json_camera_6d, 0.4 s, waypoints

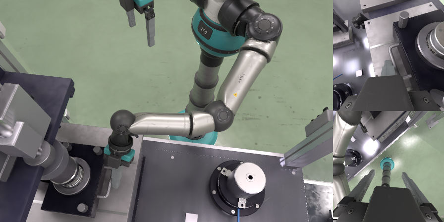R -69 -218 688, 0 46 89, -61 -71 36, 80. L -160 228 784, -18 86 47, -94 -29 16, 0. Camera 1150, 0 -45 -89
{"right": {"position": [-0.069, -0.218, 0.688], "rotation": [-0.792, 0.542, -0.281, -0.610, -0.706, 0.359], "gripper": 0.080}, "left": {"position": [-0.160, 0.228, 0.784], "rotation": [-0.277, 0.412, -0.868, -0.943, -0.290, 0.164], "gripper": 0.000}}

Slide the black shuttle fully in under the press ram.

{"right": {"position": [-0.071, -0.217, 0.688], "rotation": [-0.792, 0.543, -0.279, -0.610, -0.706, 0.360], "gripper": 0.080}, "left": {"position": [-0.126, 0.202, 0.776], "rotation": [-0.278, 0.407, -0.870, -0.940, -0.301, 0.160], "gripper": 0.048}}
